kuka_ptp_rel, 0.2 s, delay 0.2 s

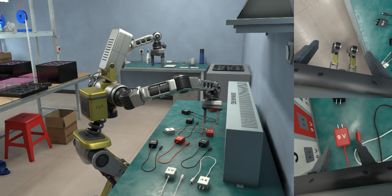R joints 116 43 -135 65 105 -102 153, 459 -443 70, -39 -30 -87, -61 79 0, 58. L joints 139 8 -127 47 -38 106 -150, 497 123 331, 0 0 -100, 0 -100 0, 110. Torso joints 275. Base. Camera -607 -1383 605, 53 80 -27, 83 -56 -3

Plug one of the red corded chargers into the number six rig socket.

R: PTP_REL {A1 -1.34, A2 2.33, A3 0.05, A4 2.26, A5 -1.41, A6 1.81, A7 1.20}
L: PTP_REL {A1 0.05, A2 0.13, A3 0.00, A4 0.22, A5 0.00, A6 -0.10, A7 0.04}
